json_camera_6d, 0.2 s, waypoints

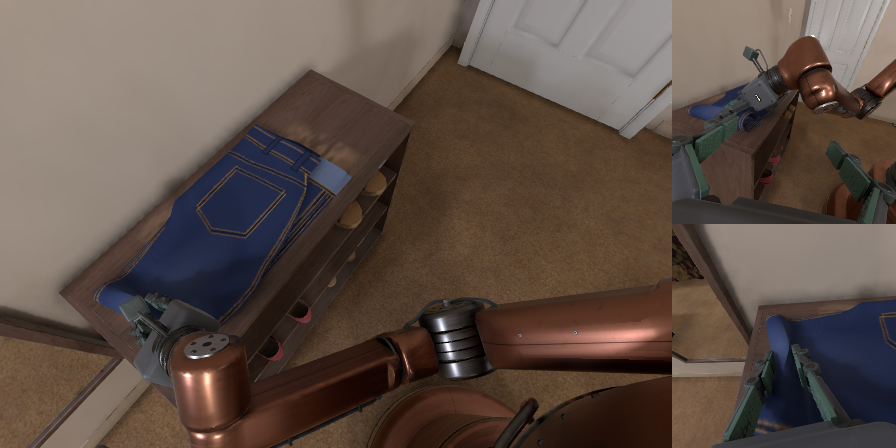R -313 150 568, -67 -6 74, 43 -85 32, 30. L -208 300 405, 35 -67 65, 91 40 -7, 138. Camera 1232, 0 -46 -89
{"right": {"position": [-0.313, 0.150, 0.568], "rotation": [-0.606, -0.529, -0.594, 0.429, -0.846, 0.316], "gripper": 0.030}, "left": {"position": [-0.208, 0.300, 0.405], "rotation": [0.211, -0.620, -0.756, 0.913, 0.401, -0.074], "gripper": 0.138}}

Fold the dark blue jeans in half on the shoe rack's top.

{"right": {"position": [-0.311, 0.144, 0.565], "rotation": [-0.605, -0.545, -0.580, 0.428, -0.837, 0.339], "gripper": 0.021}, "left": {"position": [-0.208, 0.301, 0.406], "rotation": [0.210, -0.620, -0.756, 0.913, 0.401, -0.075], "gripper": 0.138}}
